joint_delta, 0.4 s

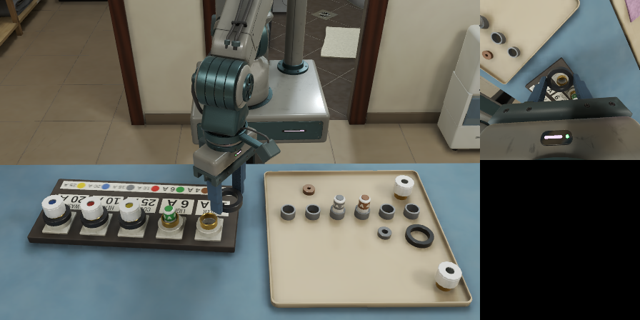R joints -26 27 -38 103 20 55 -73, 549 -31 136, 1 0 -100, 79 -61 1, 51. Torso joints 472. Base. Camera 1145 -11 710, -77 0 -64, 1 100 -1

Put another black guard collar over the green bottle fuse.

R606492495525497485303490 B500500500
